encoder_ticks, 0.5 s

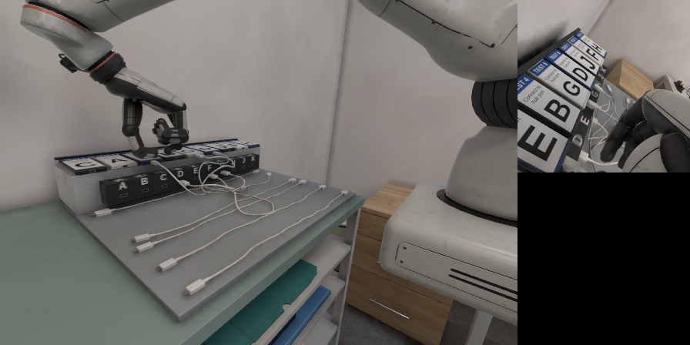R joints -34 55 55 -75 124 87, 654 237 123, -4 -9 -99, -8 -99 10, 3, tips 25 49 155, 26 85 157, 8 61 105, -14 57 94, -30 55 85. Torso joints 507. Base. Camera 123 526 254, 62 -74 -27, -76 -65 5
1666,2669,2672,1199,3458,3041,3,25,49,155,26,85,157,8,61,105,-14,57,94,-30,55,85,507,0,0,2048

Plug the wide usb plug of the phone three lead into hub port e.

1644,2544,2890,1278,3412,3199,3,25,48,154,25,85,157,8,61,105,-14,57,94,-30,55,85,507,0,0,2048
